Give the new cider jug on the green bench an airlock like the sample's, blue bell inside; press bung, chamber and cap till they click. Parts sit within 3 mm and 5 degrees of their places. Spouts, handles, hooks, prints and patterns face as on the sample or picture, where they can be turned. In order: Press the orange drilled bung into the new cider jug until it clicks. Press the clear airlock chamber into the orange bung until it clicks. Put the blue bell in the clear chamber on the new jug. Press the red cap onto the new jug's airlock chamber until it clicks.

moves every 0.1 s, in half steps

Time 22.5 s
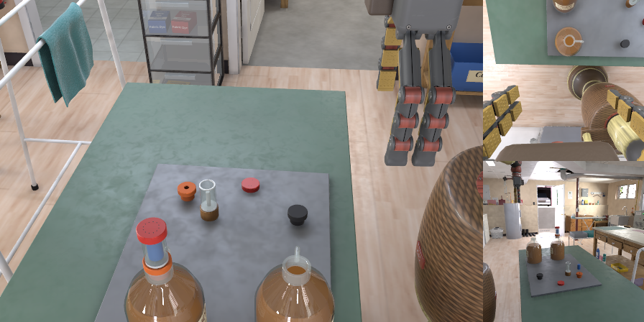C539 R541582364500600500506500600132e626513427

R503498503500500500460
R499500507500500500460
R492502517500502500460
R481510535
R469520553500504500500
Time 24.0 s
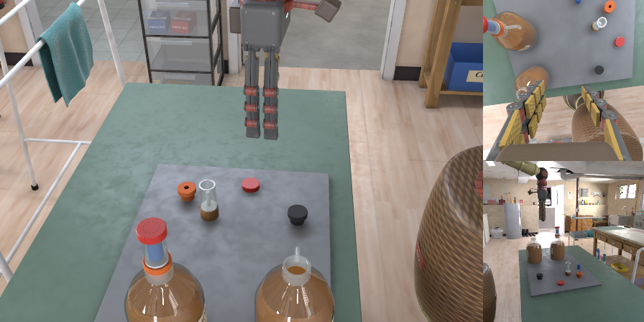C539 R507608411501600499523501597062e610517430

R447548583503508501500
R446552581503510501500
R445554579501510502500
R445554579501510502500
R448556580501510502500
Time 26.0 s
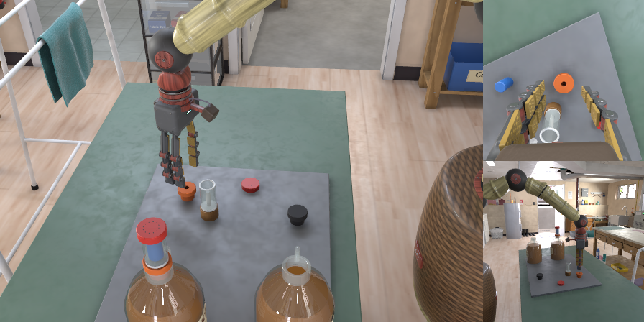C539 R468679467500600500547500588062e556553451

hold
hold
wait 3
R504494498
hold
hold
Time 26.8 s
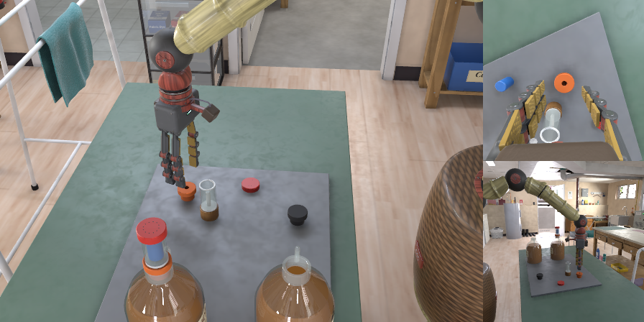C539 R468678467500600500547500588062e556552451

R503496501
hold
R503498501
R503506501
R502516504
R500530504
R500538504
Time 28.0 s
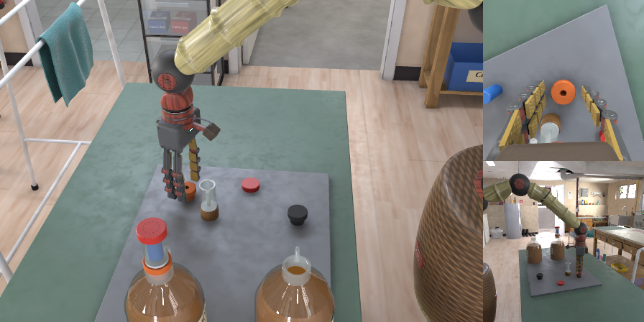C539 R468689468500600500547500588062e552558452

hold
R503496501
hold
hold
hold
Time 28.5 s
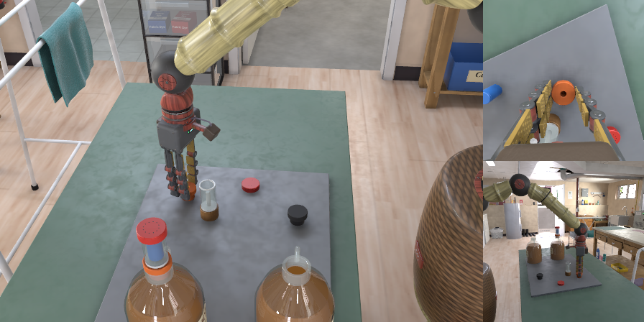C539 R468690468500600500547500588038e552558452

hold
hold
R502494499
R502486499
R503474501
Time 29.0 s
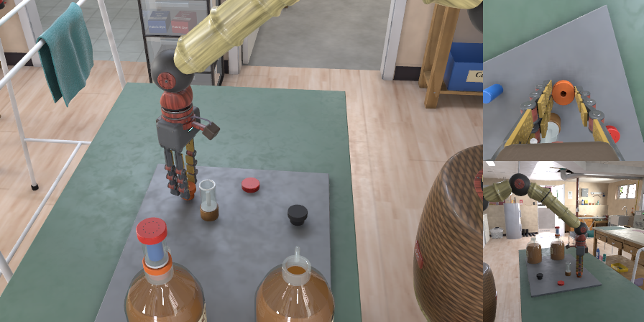C539 R467688468500600500547500588037e552558452

R503450501
R503430501
R504412498
R505406496
R510412487
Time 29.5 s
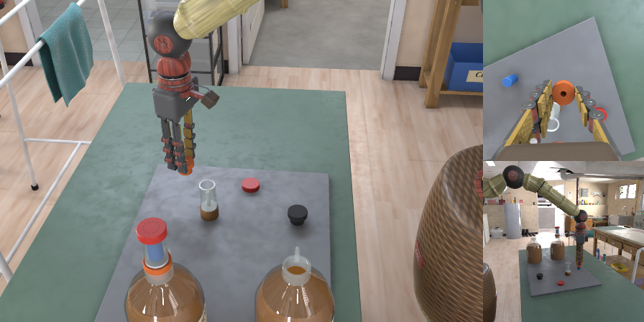C539 R468671468500600500547500588037e559549450

R515422476
R526432456
R534434439
R543440424
R545446419
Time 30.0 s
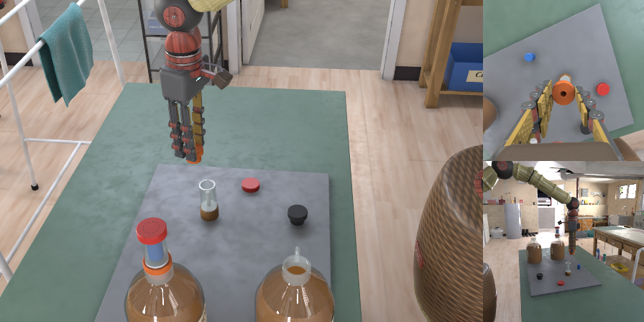C539 R476652452500600500547500588037e570538443

R548456415
R548460415
R550464415
R549464413
R549468413
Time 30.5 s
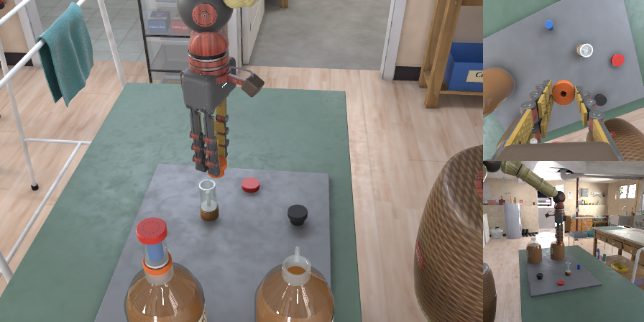C539 R488642429500600501547500588037e583529434

R549468413
R549470413
R549472413
R551474412
R551474412
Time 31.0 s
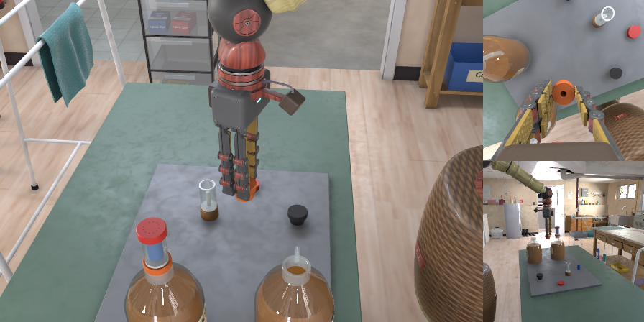C539 R501635405500600501547499588037e595524427

R551476412
R551476412
R550476410
R549478413
R544482421
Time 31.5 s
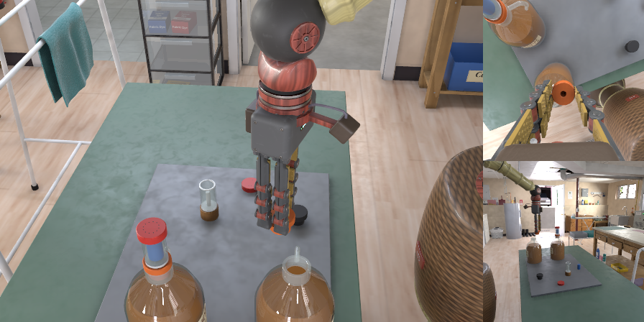C539 R514630381500600501547499588037e603521421

R537484435
R526486456
R515490476
R507494490
R504496498
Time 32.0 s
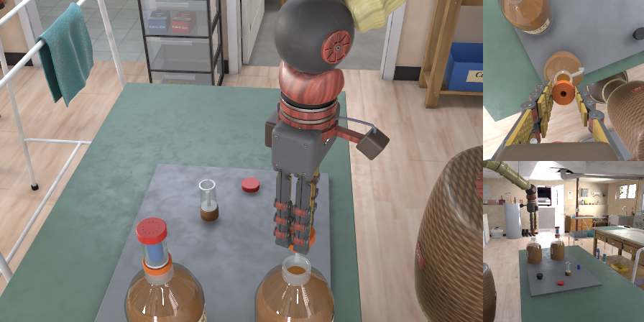C539 R519628372500600501547499588037e605520418

hold
hold
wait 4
R502506505500500500490
R502518505
R502534504
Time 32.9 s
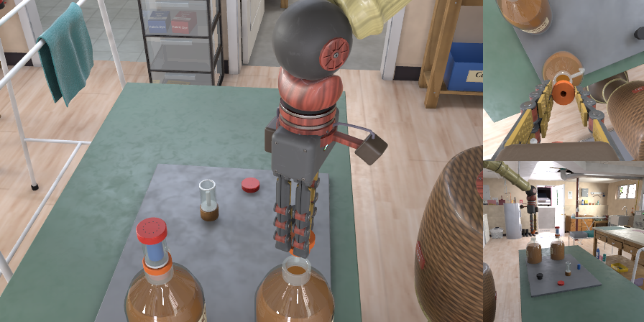C539 R519631372501600500547500588037e605521418

R499540503499500503500
R499536503
R503528503
R504522505500500500500
R503520503
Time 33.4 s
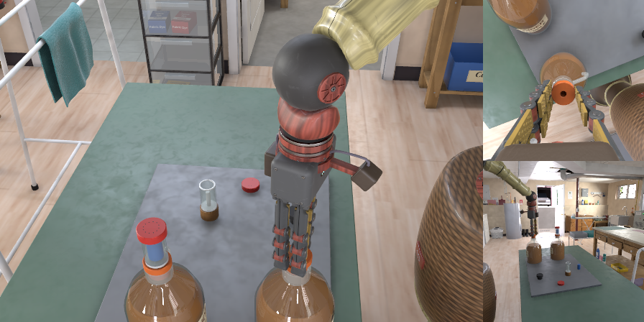C539 R518641372500600500547500588037e602523417

R503518501
R503514501
R503506503
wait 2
R503508503
R504512505
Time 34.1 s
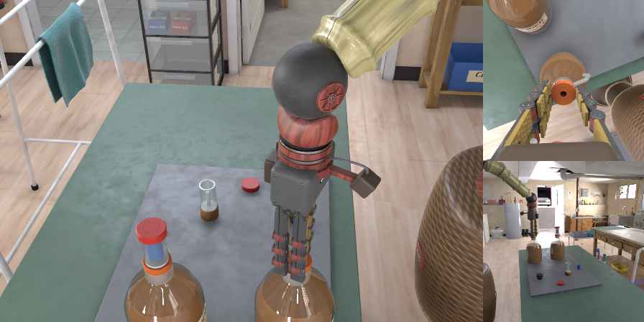C539 R518643372500600500547500588039e601523416

R507518506
R507524506501500497500
R507528506
R507532506
hold
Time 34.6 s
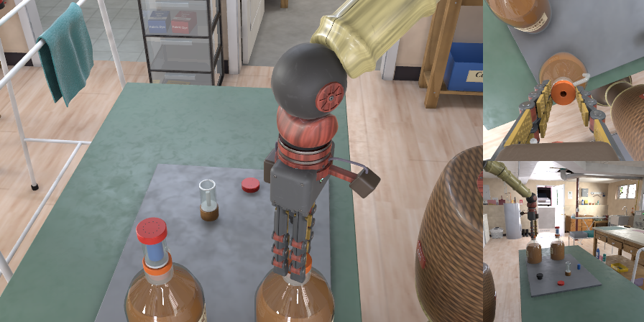C539 R518643372500600500547500588039e600524416

hold
R510534507
hold
R510536507
R510538507503500497500
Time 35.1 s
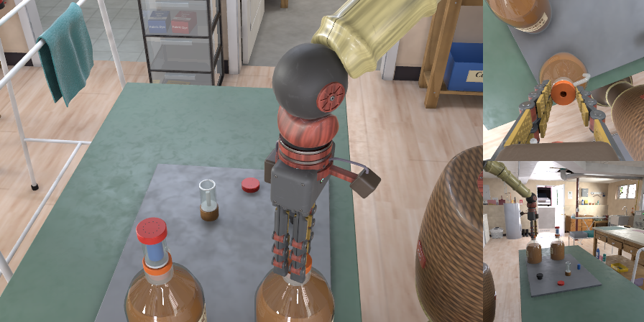C539 R518643372500600500547501588039e600524416

hold
hold
R510526507
R507518506502500499500
R504508505500500500500
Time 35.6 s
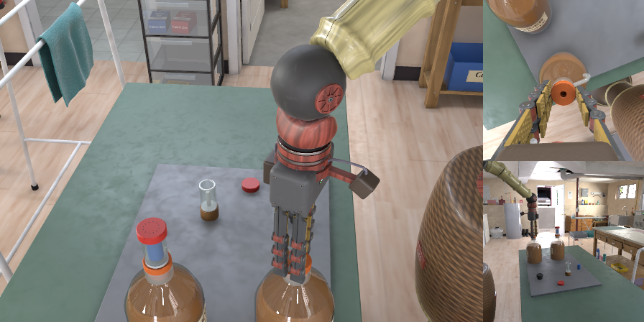C539 R518643372500600500547500588039e600524416

R504500505
R502496504
R502492504501500502500
hold
hold
R502492504501500502515
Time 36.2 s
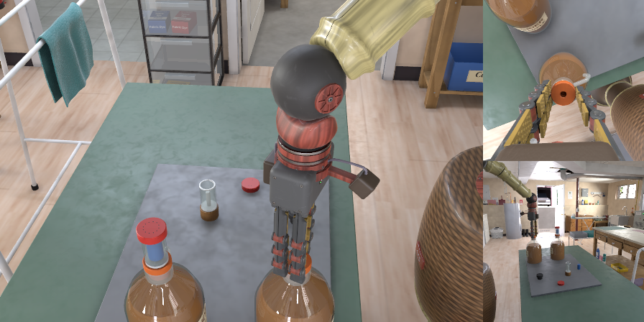C539 R518643372500600500547500588039e601523416

hold
hold
hold
R503496503500500500500
hold
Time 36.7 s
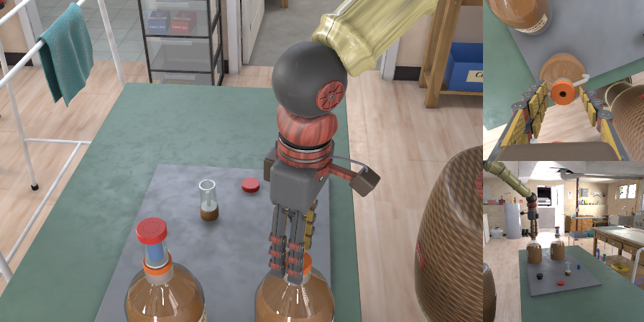C539 R518642373500600500547500588054e601523416

R503498501
hold
hold
hold
R503486501
R502474504
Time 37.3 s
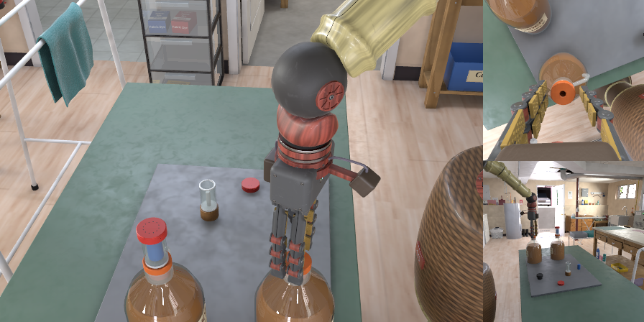C539 R518642372500600500547500588054e601523416

R500464509
R497462517
R489468534
R480478553
R470492575
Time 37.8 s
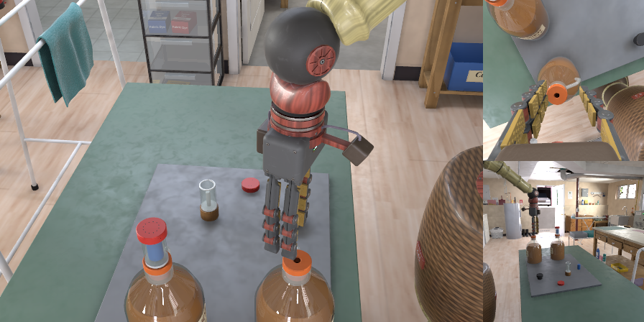C539 R515634379500600500547500588054e603521420

R461500590
R458510597
R458516597
R460520597
R461522594
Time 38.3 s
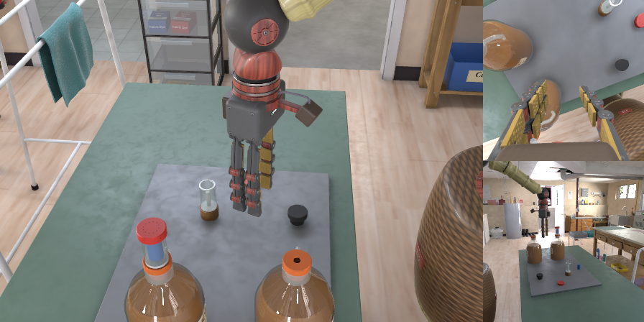C539 R504638404500600499547501588054e597523426

R461526594
R459530595
R459530595
R459532595
R460536592
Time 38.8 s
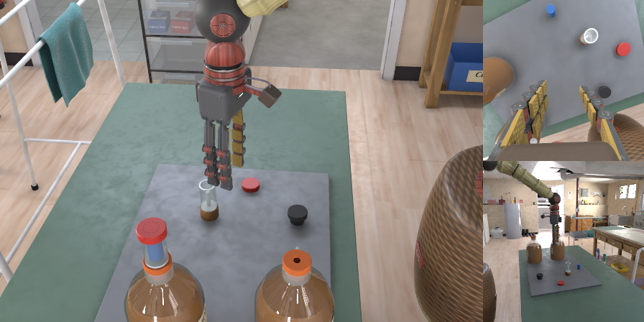C539 R492646428500600499547501588054e586528433

R461540590
R464544586
R466548581
R472550565
R481548546
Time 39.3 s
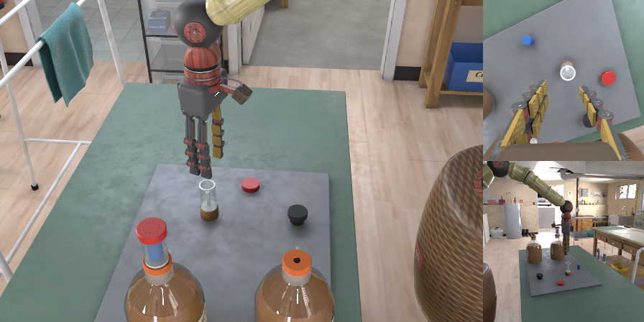C539 R482659450500600499547501588054e574536442

R492538526
R500524509
R503510501
R502502499
hold
